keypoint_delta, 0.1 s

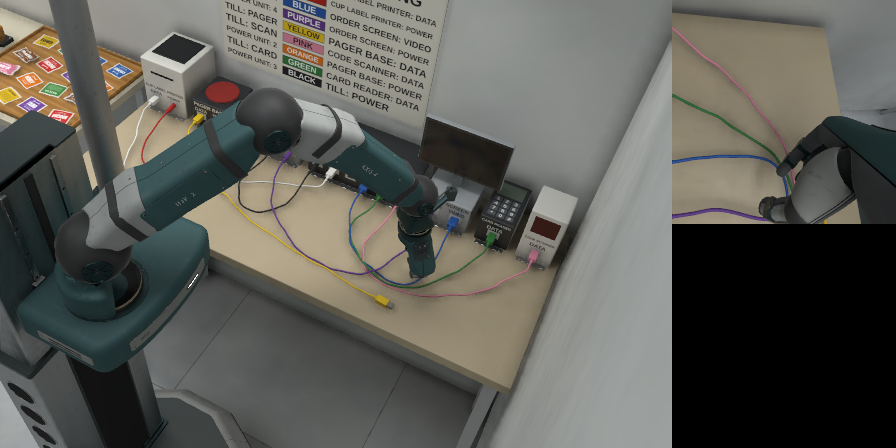R 232 1113 924, -9 79 60, 29 60 -74, 15, tips 15 26 124, 16 69 125, 6 43 74. Base. Camera 2039, 5 74 67, 100 -6 0

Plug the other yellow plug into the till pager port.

R491504492496507490478500492t499500500i500500500m500500500 B500500500
